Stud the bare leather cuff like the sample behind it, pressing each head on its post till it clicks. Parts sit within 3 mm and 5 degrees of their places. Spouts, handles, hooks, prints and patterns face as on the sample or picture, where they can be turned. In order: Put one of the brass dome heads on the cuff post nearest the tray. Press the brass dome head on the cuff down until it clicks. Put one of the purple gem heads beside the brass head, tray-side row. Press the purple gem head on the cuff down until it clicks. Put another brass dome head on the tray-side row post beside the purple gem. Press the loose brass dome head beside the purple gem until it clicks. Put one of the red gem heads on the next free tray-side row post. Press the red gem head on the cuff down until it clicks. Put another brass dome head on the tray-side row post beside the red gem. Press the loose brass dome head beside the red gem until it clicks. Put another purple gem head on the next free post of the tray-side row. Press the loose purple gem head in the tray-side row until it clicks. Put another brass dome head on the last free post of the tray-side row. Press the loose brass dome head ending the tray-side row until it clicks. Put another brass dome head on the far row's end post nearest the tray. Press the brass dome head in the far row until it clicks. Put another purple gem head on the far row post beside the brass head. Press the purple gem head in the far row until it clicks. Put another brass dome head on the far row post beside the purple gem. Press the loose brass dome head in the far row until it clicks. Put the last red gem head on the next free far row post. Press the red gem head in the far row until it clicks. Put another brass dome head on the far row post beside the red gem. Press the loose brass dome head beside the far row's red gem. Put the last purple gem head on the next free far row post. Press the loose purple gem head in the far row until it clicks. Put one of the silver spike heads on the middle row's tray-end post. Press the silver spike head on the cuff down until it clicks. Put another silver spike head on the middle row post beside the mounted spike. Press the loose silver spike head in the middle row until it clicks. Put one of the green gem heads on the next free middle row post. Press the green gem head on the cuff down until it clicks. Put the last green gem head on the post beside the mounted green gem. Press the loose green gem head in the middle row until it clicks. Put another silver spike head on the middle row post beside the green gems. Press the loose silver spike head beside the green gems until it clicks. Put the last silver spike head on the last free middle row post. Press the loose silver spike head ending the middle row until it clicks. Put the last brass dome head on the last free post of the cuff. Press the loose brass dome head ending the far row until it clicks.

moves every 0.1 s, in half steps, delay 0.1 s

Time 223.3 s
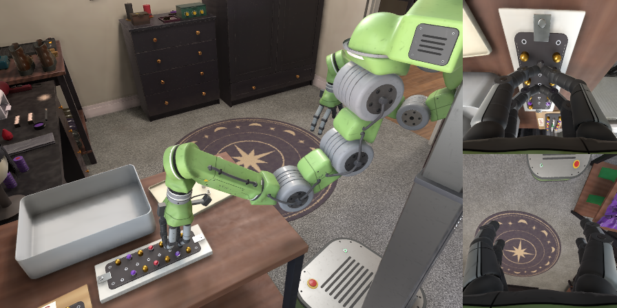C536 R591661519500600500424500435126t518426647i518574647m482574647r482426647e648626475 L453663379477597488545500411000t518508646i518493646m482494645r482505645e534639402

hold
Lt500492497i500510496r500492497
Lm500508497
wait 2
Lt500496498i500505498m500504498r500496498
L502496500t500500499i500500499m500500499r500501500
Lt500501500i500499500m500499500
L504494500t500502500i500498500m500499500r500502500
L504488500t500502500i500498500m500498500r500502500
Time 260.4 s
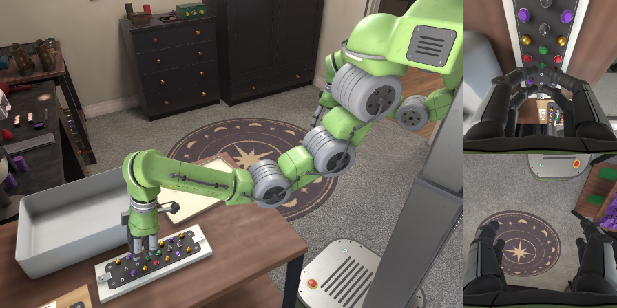C536 R590661519500600500424500435126t518426647i518574647m482574647r482426647e647626475 L434661371478597489545500411006t518512646i518490646m482490646r482510646e519629397

L569496574t500501500
L564500576
L554504581
L547504588
L543506592e538508535
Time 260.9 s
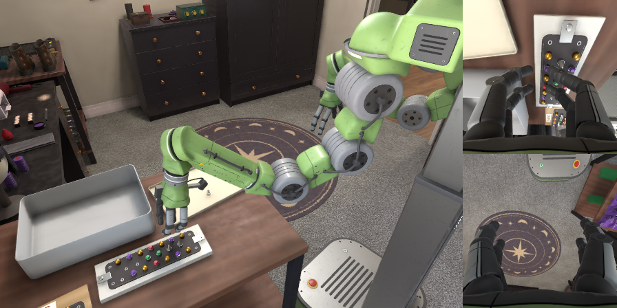C536 R591661519500600500424500435126t518426647i518574647m482574647r482426647e648626475 L450658389476596488545500411022t519519647i518481647m482481647r482518647e532637406

Re500502500 L543506592e537504531
L543508592
L541508590
L541506590
L541506586
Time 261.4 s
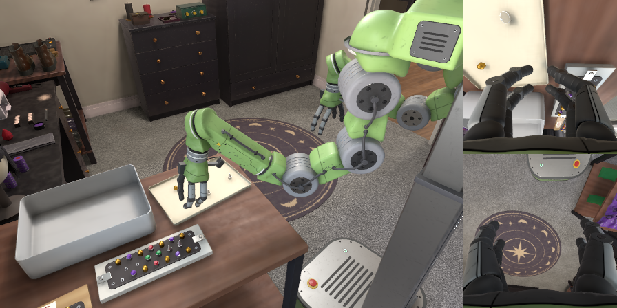C536 R591661519500600500424500435126t518426647i518574647m482574647r482426647e648626475 L462660417477596488545500411022t519519647i518481647m482481647r482519647e542639415

L533506569
L523508548
L512506523
hold
hold
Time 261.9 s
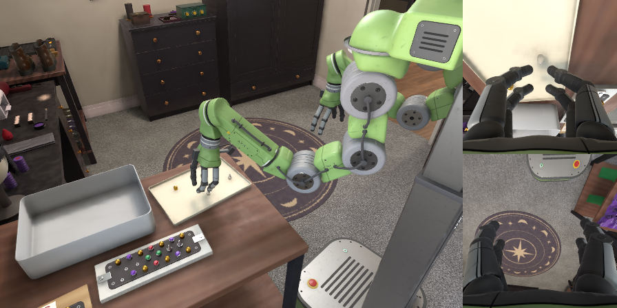C536 R591661519500600500424500435126t518426647i518574647m482574647r482426647e648626475 L469662434477597488545500411022t519519647i518481647m482481647r482519647e546640420

hold
hold
L502522500
L502544498
L502536498
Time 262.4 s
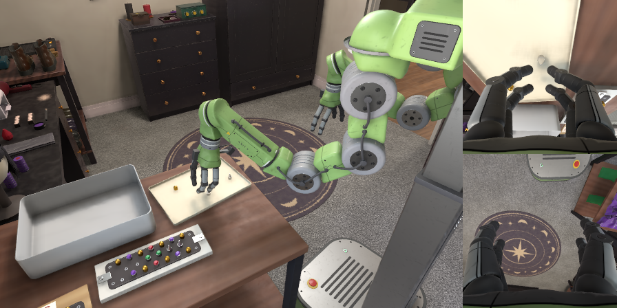C536 R591661519500600500424500435126t518426647i518574647m482574647r482426647e648626475 L469664433477597488545500411022t519519647i518481647m482481647r482519647e547641419

L502514500
hold
hold
hold
L502500498
hold
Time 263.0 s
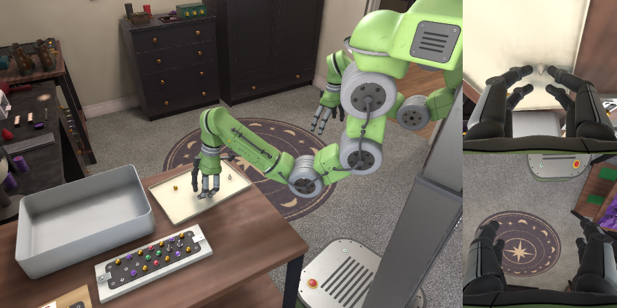C536 R591661519500600500424500435126t518426647i518574647m482574647r482426647e648626475 L469669433477597488545500411022t519519647i518481647m482481647r482519647e548644419

Lt500497500i500504500m500503500r500496500
L502498500t500495500i500506500m500506500r500494500
Lt500495500
Lt500495500i500506500m500506500r500494500
Lt500495500i500506500m500506500r500494500
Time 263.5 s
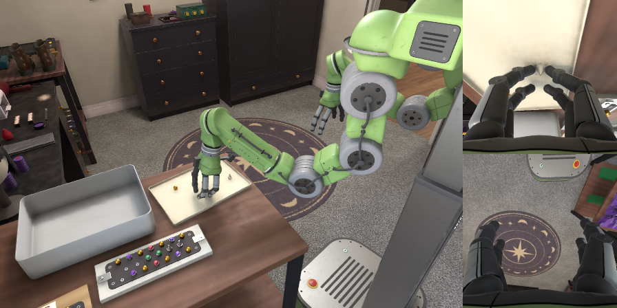C536 R591661519500600500424500435126t518426647i518574647m482574647r482426647e648626475 L469670433477597488545500411013t519515647i518485647m482485647r482514647e548644419

Lt500499500i500501500m500506500r500494500
Lm500506500r500494500
Lt500498499i500504498r500497499
Lt500494498i500509497m500505497r500495497
Lt500492497i500512496m500507496r500492496
